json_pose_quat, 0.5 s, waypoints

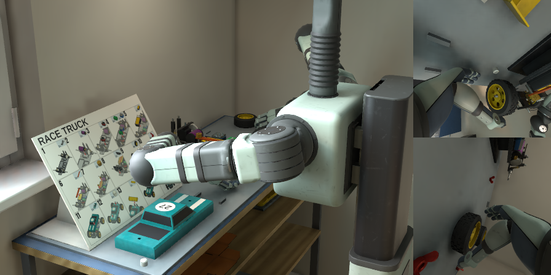R 429 -610 50, 37 -60 -71, 85 53 0, 81, tips 13 -19 98, 17 98 99, 3 98 100, -11 99 97. L 393 -182 76, -22 -97 8, 33 0 94, 81, tips 13 16 99, 17 -95 101, 4 -96 102, -11 -96 99. Base. Camera -377 1283 772, 46 -82 -35, -87 -49 -1
{"right": {"position": [0.429, -0.610, 0.050], "rotation": [0.333, 0.451, 0.808, -0.183], "gripper": 0.081, "thumb": [0.013, -0.019, 0.098], "index": [0.017, 0.098, 0.099], "middle": [0.003, 0.098, 0.100], "ring": [-0.011, 0.099, 0.097]}, "left": {"position": [0.393, -0.182, 0.076], "rotation": [0.707, 0.678, 0.035, -0.200], "gripper": 0.081, "thumb": [0.013, 0.016, 0.099], "index": [0.017, -0.095, 0.101], "middle": [0.004, -0.096, 0.102], "ring": [-0.011, -0.096, 0.099]}, "base": [0.000, 0.000, 0.000]}

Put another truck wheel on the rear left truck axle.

{"right": {"position": [0.438, -0.625, 0.032], "rotation": [0.332, 0.453, 0.806, -0.186], "thumb": [0.012, -0.019, 0.098], "index": [0.017, 0.098, 0.098], "ring": [-0.010, 0.099, 0.097]}, "left": {"position": [0.393, -0.181, 0.076], "rotation": [0.703, 0.682, 0.039, -0.201], "index": [0.018, -0.096, 0.100], "middle": [0.003, -0.097, 0.101], "ring": [-0.010, -0.096, 0.099]}}
